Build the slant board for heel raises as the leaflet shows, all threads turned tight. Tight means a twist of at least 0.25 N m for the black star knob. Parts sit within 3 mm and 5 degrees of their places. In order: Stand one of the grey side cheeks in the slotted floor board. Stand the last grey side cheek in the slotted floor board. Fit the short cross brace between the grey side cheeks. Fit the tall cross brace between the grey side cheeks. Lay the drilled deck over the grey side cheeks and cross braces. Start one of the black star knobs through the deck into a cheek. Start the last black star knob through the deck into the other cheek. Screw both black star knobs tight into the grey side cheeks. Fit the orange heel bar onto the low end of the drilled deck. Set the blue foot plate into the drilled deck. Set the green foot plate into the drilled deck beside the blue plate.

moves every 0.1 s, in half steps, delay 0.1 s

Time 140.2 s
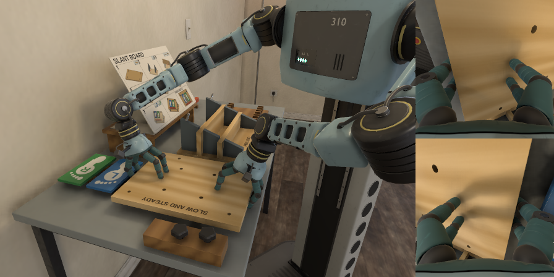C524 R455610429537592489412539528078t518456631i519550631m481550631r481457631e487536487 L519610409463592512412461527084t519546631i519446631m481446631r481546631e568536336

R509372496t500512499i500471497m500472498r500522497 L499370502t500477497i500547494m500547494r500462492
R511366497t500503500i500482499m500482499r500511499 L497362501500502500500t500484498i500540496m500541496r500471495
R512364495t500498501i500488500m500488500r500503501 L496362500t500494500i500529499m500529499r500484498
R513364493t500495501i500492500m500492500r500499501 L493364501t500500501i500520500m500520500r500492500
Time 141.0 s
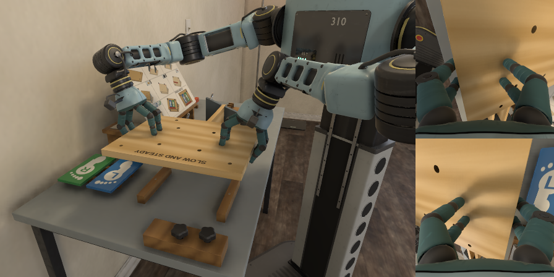C524 R454573429539592488413540528077t518459631i519552631m481553631r481463631e483524494 L519573409461591513413459527070t519538631i519452631m481451631r481535631e566517330

Rt500499500i500490501m500490501r500498500 Li500503500m500503500r500507500
Rt500507499i500480501m500480501r500510499 L498488499i500506500m500506500r500503500
Rt500516499i500467499m500467499r500524497 Lt500497500i500513501m500513501r500496500
Rt500522497i500457495m500457495r500533493 Lt500490499i500523500m500523500r500485499
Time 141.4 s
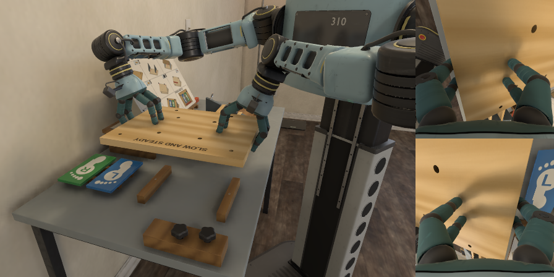C524 R455567429538592489412539528078t518457632i519552631m481552631r481460631e483522495 L519567409463592513412460528080t519544631i519448631m481448631r481541631e565514330

Rt500512499i500469498m500469498r500520497 Lt500483498i500535498m500535498r500474496
Rt500501500i500483499m500483500r500507500 Lt500486499i500534498m500534498r500477497 B500500495
R512496495t500496501i500489500m500489500r500500501 Lt500495500i500526500m500525500r500487499 B499500486
Rt500493501i500492500m500492500r500496501 Lt500502501i500518500m500518500r500495500 B499500475
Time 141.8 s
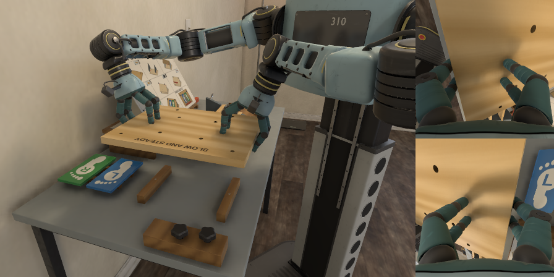C524 R454566430540591488413541528063t518466631i519546632m481547632r481467631e483522495 L520566409462591513413459528071t519536630i519449631m481449631r481535631e565514330

Rt500492500i500494500m500494500r500492501 Lt500505501i500513501m500513501r500500501 B498500465
Rt500493500i500495500m500495500r500491501 Lt500506501i500510501m500510501r500503501 B498500455
Rt500495500i500494501m500494501r500492501 Lt500507501i500507501m500507501r500505501 B497500446
Ri500491501m500490501r500494500 Lt500505500i500506501m500505501r500506501 B497499438
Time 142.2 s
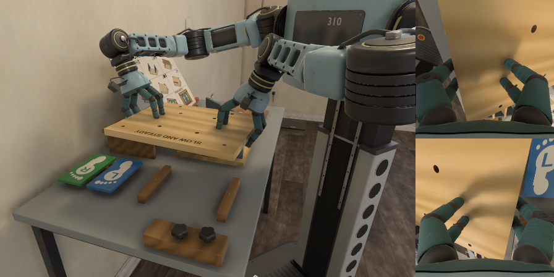C524 R455566443537592485416540536077t518458631i519552631m481553631r481462631e489522505 L517566417463591517416459536074t519540631i519450631m481450631r481536631e555514334

Rt500499500i500489501m500488501 Lt500504500i500505501r500506500 B497499432
Ri500486500m500486500r500498499 Lt500498500i500512501m500512501r500498500 B497500426
Ri500485500m500484500 Lt500489500i500524500m500524500r500485499 B496500421
Ri500485500m500484500 Lt500480498i500538496m500538496r500471495 B496500417
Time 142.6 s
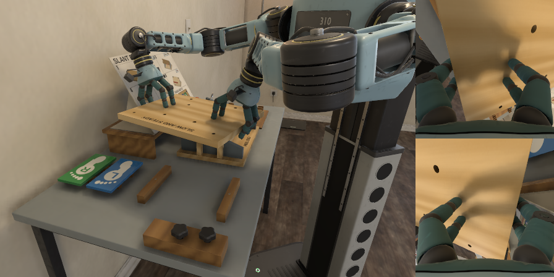C524 R459566470533592479424539552080t518456631i519552631m481552631r481456632e505522525 L515567433468592523424461551081t519545632i519448631m481448631r481541632e537514344

Ri500484500m500483500 Lt500479497i500543494m500542494r500467493 B496500415
Ri500483500m500482500 Lt500487499i500533497m500533497r500476496 B496500414
Ri500481500m500479500 Lt500496500i500521499m500521499r500488499 B495499415
Ri500479500m500477500 Lt500502501i500514500m500513500r500495500 B496499417
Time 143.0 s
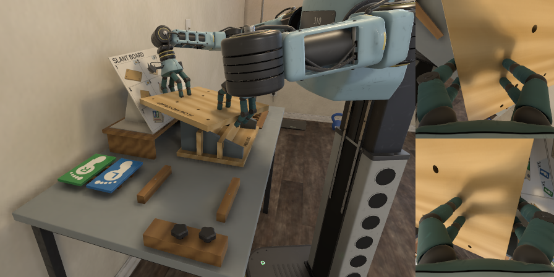C524 R472567503527592471439539569080t518456631i519552630m481553630r481456631e530522545 L518566452473591531439458568064t519535631i519454632m481454632r481535631e518514360

Ri500478500m500476500 Lt500505500i500509500m500509500r500500501 B496500420
Ri500477500m500475500 Lt500507500i500506500m500506500r500503500 B496500424
Ri500476500m500475500 Lt500507500i500505500m500505500r500506501 B496500430
Rm500475499 Lt500506500i500505500m500505500r500507500 B497500438
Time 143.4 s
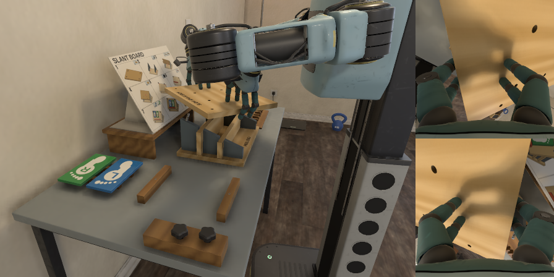C524 R491567530519592466456539581077t518455631i519548630m481549630r481456631e557522558 L525566471481591536456459580072t519539631i519451631m481450631r481535631e503514381

Ri500479500m500476499 Lt500504500i500506501m500506501r500509501 B498500446
Rt501502499 Lt500501500i500509501m500510501r500511501 B498500454
Ri500481499 Li500512501m500513501r500514501 B498500463
Ri500482499 Li500515500m500516500r500517500 B499500473
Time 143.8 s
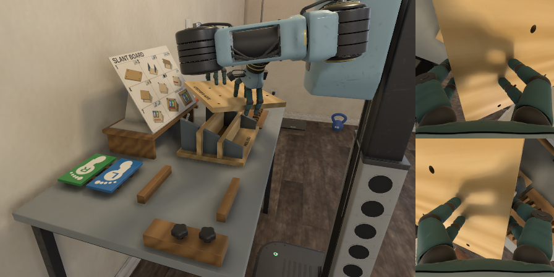C524 R508566546513592463469539587072t518455631i519543631m481544631r481456631e578522563 L532566482487592538470460586083t519545631i519445630m481445630r481533630e496514397

Rt500502500m500479498 Li500517500m500518500r500519500 B499500484
Li500518500m500519500r500521500
Rt500502501 Li500518500m500519500r500522500 B500500502
Li500520500m500521500r500505500
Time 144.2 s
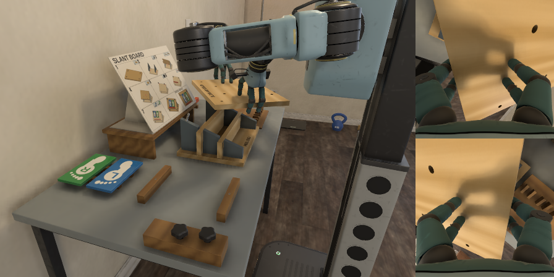C524 R515566551511592463474539588071t519456630i519543631m481543631r481456631e585521564 L535567485490592538474460588081t519545631i519448630m481447630r481545631e494514403

Rt499502501i500484499 Lt500499500i500522500m500522500r500495500
Ri500484500m500480499 Li500523500m500523500r500491500
Li500524500m500524500
Ri500484500 Lt500498500i500525500m500525500
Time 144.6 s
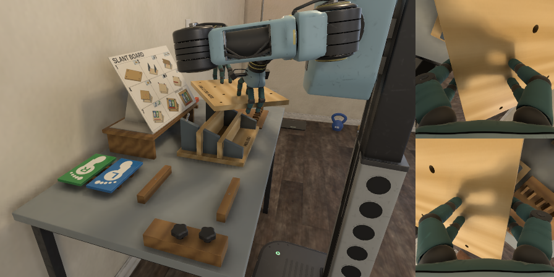C524 R514566550512592463474539588070t519456631i519543631m481543631r481455631e584521564 L534567484490592537473461588080t519545631i519449630m481449630r481548631e495514403

Rm500480499 Li500525500m500526500
Lt500497500i500526499m500526499
Rr500501501 Li500526499m500527499r500498501
Ri500483499 Li500527499m500527499r500497501
Ri500483499 Lm500527499
Lt500496501i500527499m500528499
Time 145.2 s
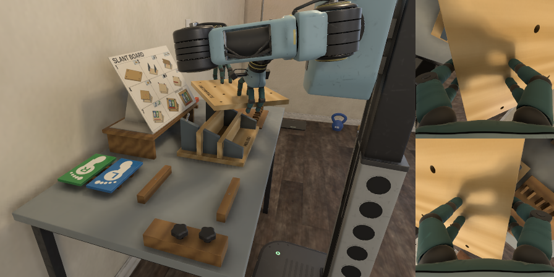C524 R514566551512592463474539588071t518457631i519544631m481545631r481456631e584521564 L535567484490592537473461588076t519546631i519453631m481453630r481546631e495514403

Rt500500501 Li500527498r500496501
Rt501500500 Li500528498m500528499
Rt500499500 Lt500495500m500528498r500495500
R507496483500500500500t500491500i500491501m500486501r500492500 L492494507501502503500t500503500i500520500m500520501r500503500
R514496478501510503500t500489500i500492501m500487501r500490500 L478494502501510503500t500505500i500519500m500519501r500505500
R523496474500522504500t500490499i500492501m500488501r500489499 L460496494500522504500t500506500i500517501m500518501r500506500
R534496471501534507500t500497499i500490501r500496499 L441496486501534507500t500505500i500516501m500517501
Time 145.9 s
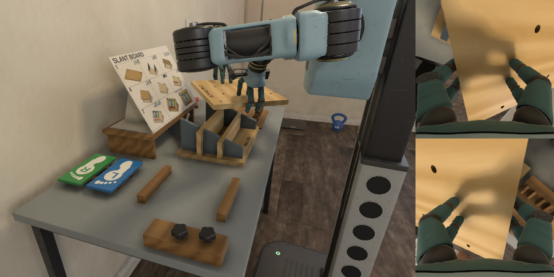C524 R514566551511592463475539589083t519450632i519549631m481549631r481451632e585521564 L534567484490592538475461589077t519548631i519454631m481454632r481548631e494514402

R540496469500544509500t500501499i500489501m500483501 L429498479501544510500i500515501m500516501
R542500466499548511500t500502500r500501500 L423500478502548513500t500501500i500515501m500516501
R544504462498548512500i500486502r500501500 L424506481503550515500m500516501
R543512460498548517500i500485502m500480502 L426510484503548520500i500515501m500516501
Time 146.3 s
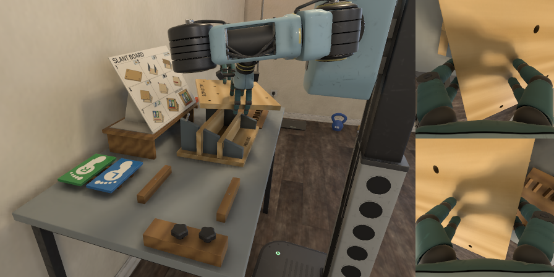C524 R519567548499593462492537592090t519447631i519554631m481554631r481447631e596521567 L524567481494592539495461592085t519552631i519451632m481451632r481551631e493512391

R541522459500546521500m500479502 L429518488504548523500i500515501m500516501
R538538457501542528500i500484502 L439532491503542527500i500515501m500516501
R532552458502536533500m500478502 L451546494505536532500i500515501m500516501
R524560465503524536500 L469556499507524536500i500514501m500515501
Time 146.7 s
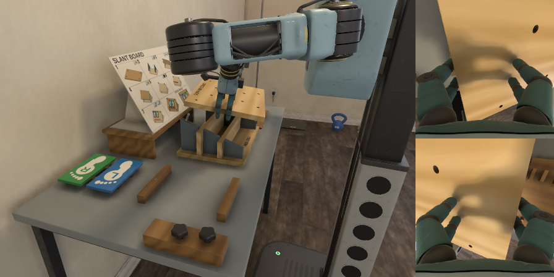C524 R525570544480592466512537592090t519448631i519554631m481554631r481448631e612516568 L513571478495591541523461589086t519552631i519450632m481450632r481552631e494512382

R514558474502512533500i500484501m500478501 L486556501508514534500
R507540479503504524500i500484501m500478501 L498540504507508524500
Ri500484501m500478501 Li500514501
Ri500484501m500478501 L506502506i500513501m500515501
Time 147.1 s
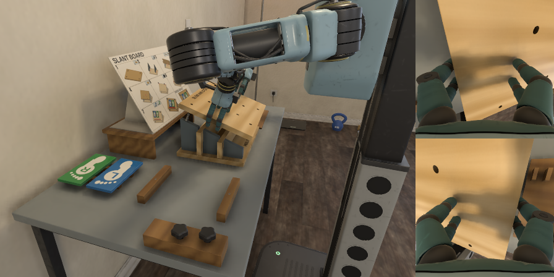C524 R527580542461587471516537591088t519448631i519552631m481553631r481448631e622512567 L508580477484588544538464585086t519552631i519450632m481449632r481552631e495516381

Li500513500m500515500
hold
hold
R498496487 L506494506
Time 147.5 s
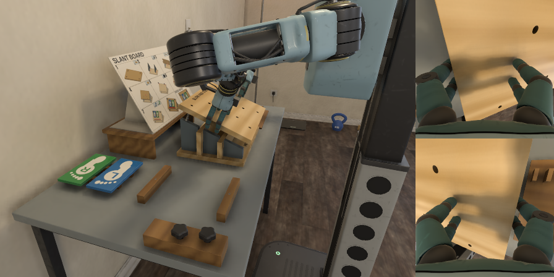C524 R527581541459587472515537592087t519448631i519551631m481552631r481448631e623511567 L508581477482588545540465585088t519552631i519448631m481447631r481552631e495516381

R495500488499500497500m500479500 L503498506501502498500
R492506489497500496500 L500504509500502496500
R490512490i500486501 L497510510
R490514490 L497514510m500517501
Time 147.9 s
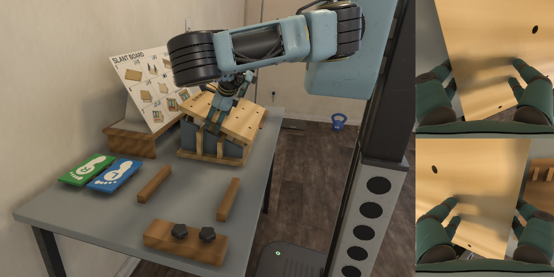C524 R527582542460587472516537591086t519448631i519551631m481551631r481448631e622512567 L507582477483588544539465585088t519552631i519447631m481447631r481552631e495517381

R493512492498498499500 L500510509
Ri500487501 L503504511
R496500491i500488501m500481500 L504498509i500515501e498496512
R494496485i500488502m500481501 L502494505m500518501
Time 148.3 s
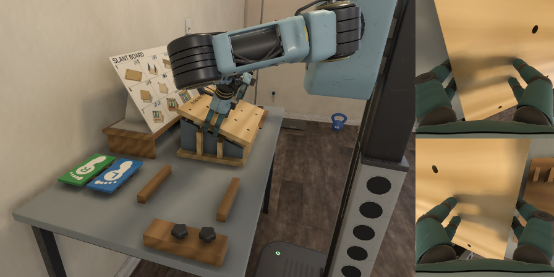C524 R526585542461587471516538591086t519448631i519550631m481551631r481448631e621514568 L506585478484588544539465585089t519552631i519447631m481447631r481552631e495518382

R495496484i500489502m500482501 L502494501
R497496480 L504496500
R501496482 L508496502
R503498486 L511496506i500515502
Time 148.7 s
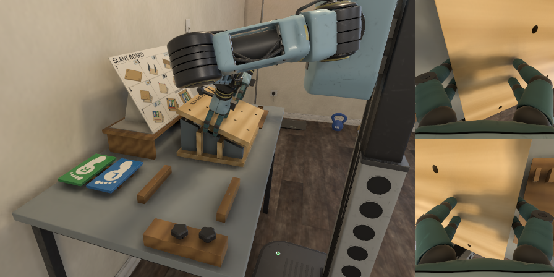C524 R526585542461587471516538591087t519448631i519551632m481551631r481448631e620515568 L506585477484588544539464585088t519552631i519448631m481448631r481552631e495517381

R501496489i500488501
R498496492m500482501 L506496510
R496500491i500489501 L502500508i500516501m500518501
R493504487 L501504507
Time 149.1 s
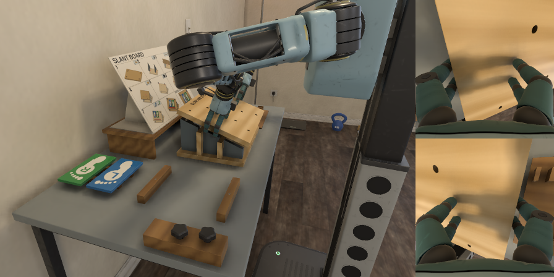C524 R526586542461587471516538591087t519448631i519552632m481552631r481448631e620515568 L506585478484588544539465585088t519552631i519448631m481448631r481552631e495517382

hold
R496500486
hold
hold
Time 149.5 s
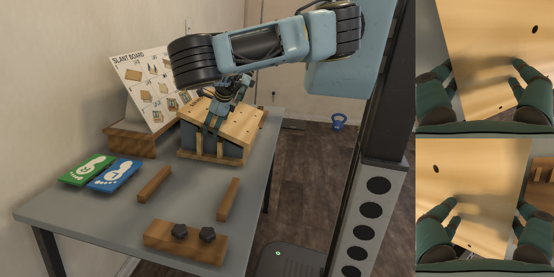C524 R525587542461587471516538591088t519448631i519552632m481552631r481448631e620515568 L505587478484588544539465585088t519552631i519448631m481448631r481552631e495518382

Ri500489500m500482501
Li500515501m500518502
R495500488 L503500506
R492510489 L501510507
R488522489 L498520508
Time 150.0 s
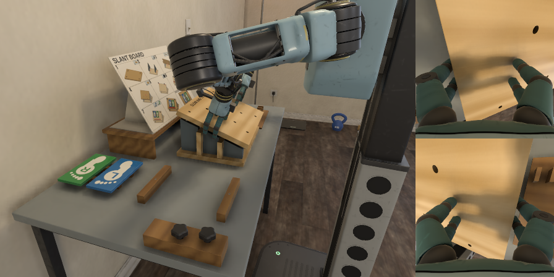C524 R525587542461587471516538591087t519448631i519551631m481552631r481448631e620516568 L505587478484588544539465585088t519552631i519448631m481448631r481552631e495518382

R487528491i500490501 L495526509m500517501
R487524491 L495522509
Rm500482501 Li500514501
hold
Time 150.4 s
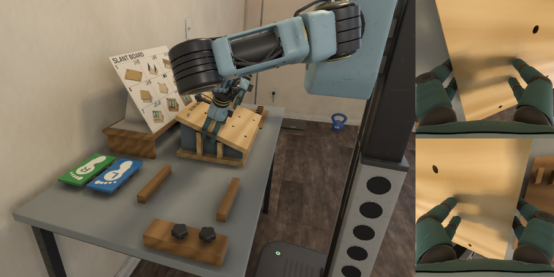C524 R524592543461587471516538591087t519448631i519551631m481552631r481448631e618519567 L504592478484588544539465585088t519552631i519448631m481448631r481552631e496520382

R498498487i500490502m500483501
hold
hold
R502498505501500503500t500513500i500497500m500495500r500512500 L499498490505500503500t500489500i500504501m500504501r500489500
R508494523502500505500i500499500m500499500 L495496472507500504500i500501500m500501500
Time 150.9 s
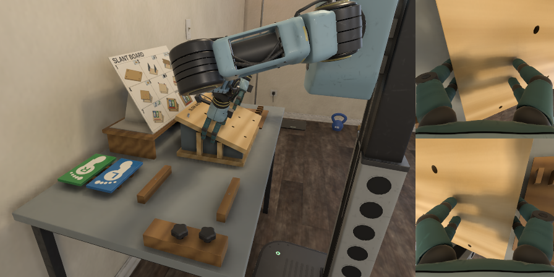C524 R524592543461588471516537591087t519448631i519551631m481552631r481448631e617519567 L504592478484588544539465585087t519552631i519449631m481449631r481551631e496521383

R521476537t500512500i500500499m500500501r500512500 L496480454t500489500i500501500m500499500r500489500
R530450541t500512500i500501500m500501500r500512500 L500460438504498502500t500489500i500499500r500489500
R527416522502504496500t500510500r500512500 L510438432501486494500t500489500r500489500e511464431
R513388493502510492500t500508499i500483501m500483500r500513499 L516426426501470487500t500497499i500507500m500507500r500494499e515460428
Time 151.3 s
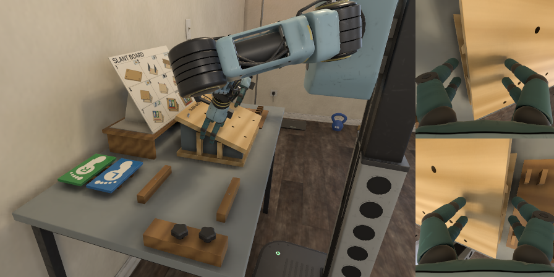C524 R527588548459587472515537592070t519465631i519551631m481551631r481463631e620515567 L503589472482587547539463584071t519537631i519450631m481449631r481538632e497520376

R486372456502520483500t500503500i500495500m500496500r500504500 L514438416500448475500t500488498i500526499m500526499r500480496e522468427
R459372425502528476500i500489500m500489500r500502500 L506454407501432469500t500497500i500509500m500509500r500496500
R438396393503536470500i500490499m500490499 L494472403501422462500i500511499m500510499
R424426369506540469500i500489499e342576497 L482480404502418460500t500502501i500505500m500505500
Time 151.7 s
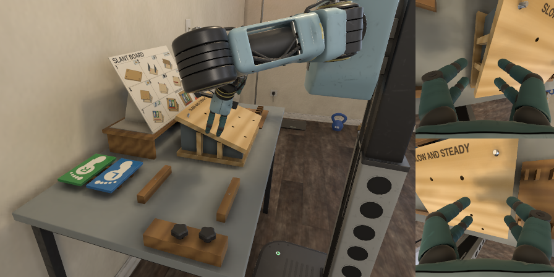C524 R524569542465590476528534590056t519470631i519542631m481542632r481470631e621512568 L505579459481589542510459591048t519529631i519464631m481463632r481526630e500514364

R419456353507542472500t500502500i500496500m500496500r500503500e309570477 L473484408502416460500i500505500m500505500
R418474343508540473500t500512498i500486498m500486498r500517496e297558454 L468484409502414460500i500504500m500505500
R421484337509540475500t500501500i500496500m500495500r500499500 L467486406501414462500
R420490335509538475500t500497500m500497500 L469490403501414462500m500503500
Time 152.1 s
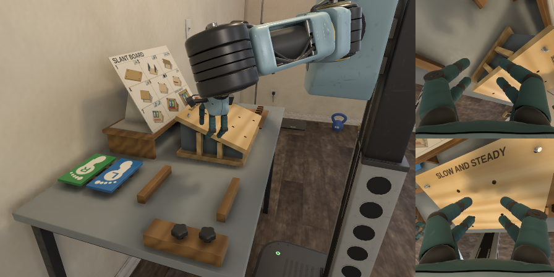C524 R512562520476596486552525582038t519476630i519530631m481530631r481477630e594523566 L500577444483592535460461583045t519530631i519469631m481468631r481529631e507512351

R421492333509538475500 L475496397499414465500
R420492335509538475500r500496501 L479500393498414467500
R423492334507538474500 L485506391499414470500
R426494340506538476500e368458345 L490512389498412471500
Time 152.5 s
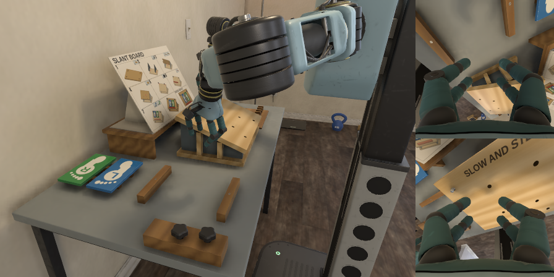C524 R498561494489599495571512570043t519470631i519530631m481530631r481470631e563526550 L496576428487595528420473554044t519530631i519470631m481470631r481529631e517510340

R436496360506534481500 L497518389497412473500
R448496387506528485500 L506522387497412473500
R467496427502518492500 L513522389494412474500
L521522391493412476500
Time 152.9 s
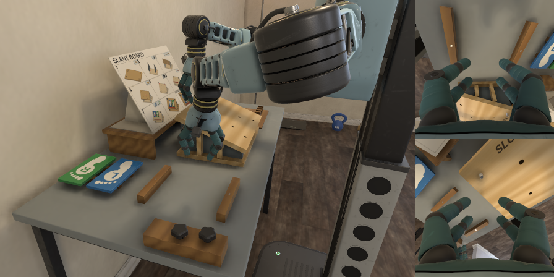C524 R488561473500600500583500556043t519470631i519530631m481530631r481470631e545520526 L495579409490597521401488510044t519530631i519470631m481470631r481529631e529507331

L524524394492410477500
L527524398492410482500e574484474
L527524401490410485500e571488480
L527524401489410487500
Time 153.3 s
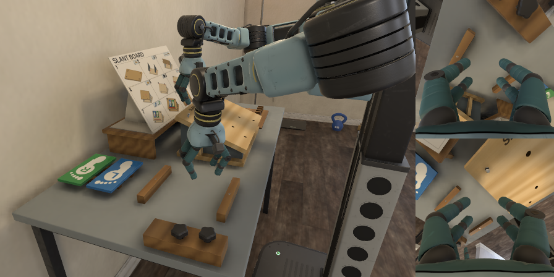C524 R487560470501600500584499554043t519470631i519530631m481530631r481470631e542519521 L498583392493599514408499462044t519530631i519470631m481470631r481529631e542504326

R503500499500500500500 L522526402489408487500
L513528402489408487500
L506536403489410487500
L499546406490414490500
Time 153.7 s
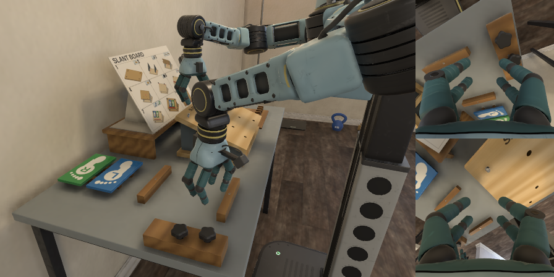C524 R487561469501600500584499554043t519470631i519530631m481530631r481470631e542519520 L501588376496600505438502422044t519530631i519470631m481470631r481530631e552502324

L499564427490434492500
L501574453494458494500e473516503
L501560478496480498500
hold
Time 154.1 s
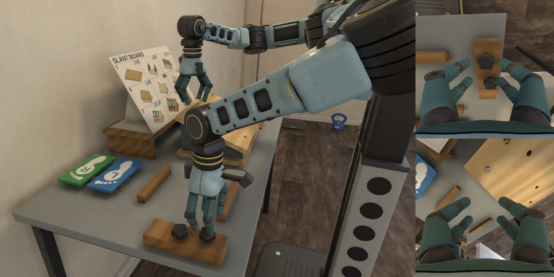C524 R487561469501600500584499554043t519470631i519530631m481530631r481470631e542519520 L501598365500600501468501405044t519530631i519470631m481470631r481530631e552502324

hold
hold
R504498502
hold
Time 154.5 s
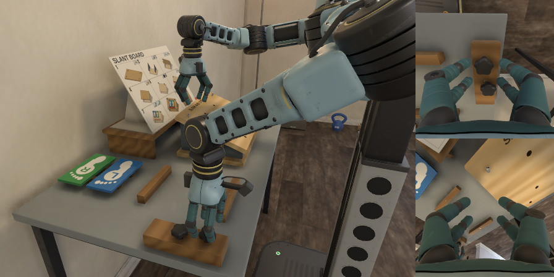C524 R487561469501600500584499554043t519470631i519530631m481530631r481470631e542519521 L501601364500600500470500405044t519530631i519470631m481470631r481530631e550503324

hold
hold
R503500504 L503498504
R504500505
L503498504
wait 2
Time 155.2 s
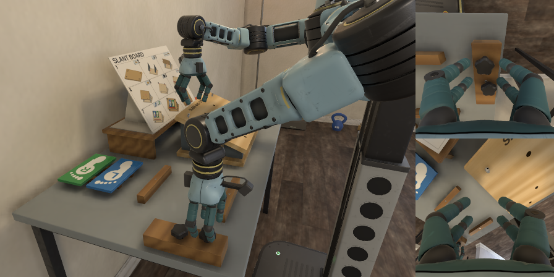C524 R487561470501600500584499554043t519470631i519530631m481530631r481470631e542519521 L501601365500600500470500405044t519530631i519470631m481470631r481530631e550503324

hold
L502510501
L504520502
L504530500
L504530500
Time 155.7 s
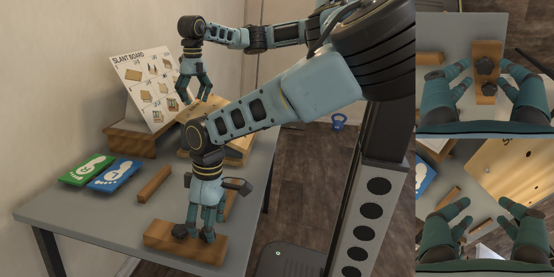C524 R487561470501600500584499554043t519470631i519530631m481530631r481470631e542519521 L501602365500600500470500405044t519530631i519470631m481470631r481530631e549503324

L504522500
hold
L504504502500500500500
hold
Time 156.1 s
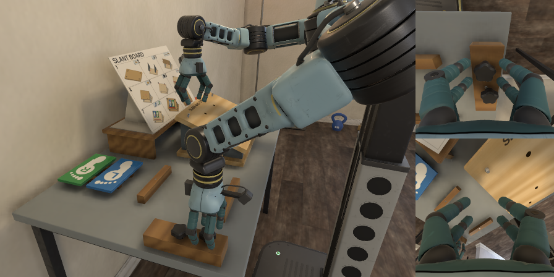C524 R487561470501600500584499554043t519470631i519530631m481530631r481470631e542519521 L501606365500600500470500405044t519530631i519470631m481470631r481530631e547504325

hold
hold
R502498501 Lt500488500i500512500m500512500r500488500
hold
Lt500487500i500512500m500513500r500487500
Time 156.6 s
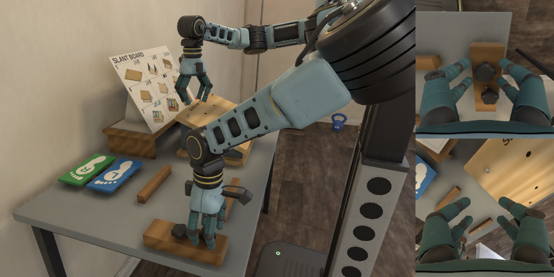C524 R487561470501600500584499554043t519470631i519530631m481530631r481470631e542519521 L501607365500600500470500405040t519528631i519471631m481472631r481528631e546504325

Lt500497499i500504499m500505499r500496499
Lt500493497i500511496m500512496r500489496
Lt500489495i500518493m500519492r500482492
Lt500487495i500520492m500521491r500479491
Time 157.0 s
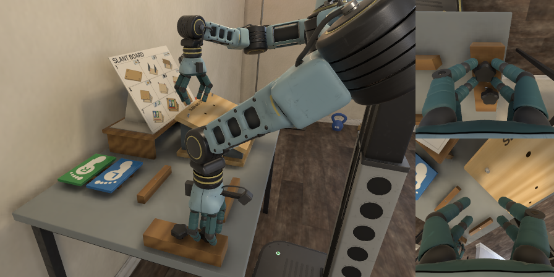C524 R487561470501600500584499554043t519470631i519530631m481530631r481470631e542519521 L501607365500600500470500405019t519517631i519482631m481483631r481517631e546504325

Li500519492r500480491
L502482501m500517492
L502456501
L497426514500498500500
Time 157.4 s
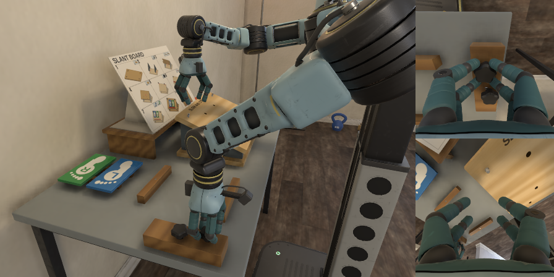C524 R487561470501600500584499554043t519470631i519530631m481530631r481470631e542519521 L501606365500600500470500405013t519514629i519485630m481486630r481516630e547504325

L487404536500494500500
L475394562500490500500t499488495i500521490m500519491r500478490
L464392585500486500500
L457394602501482498500
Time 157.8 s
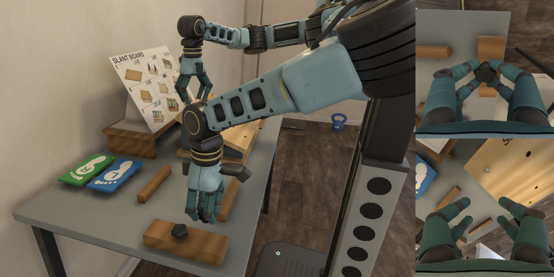C524 R487561470501600500584499554043t519470631i519530631m481530631r481470631e542519521 L499593369500600500472500404013t519514629i519485630m481486630r481515630e550503324

L454396612501480498500
L455398615500480500500
L456398613500480500500
L461406604500482500500
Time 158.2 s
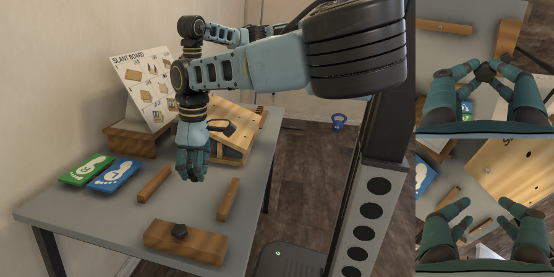C524 R486561470501600500584499554043t519470631i519530631m481530631r481470631e542519521 L492577385500600500482500402013t519514629i519485630m481486630r481515630e539505327

L466420591500486500500
L475442566500490500500
L488466539
hold
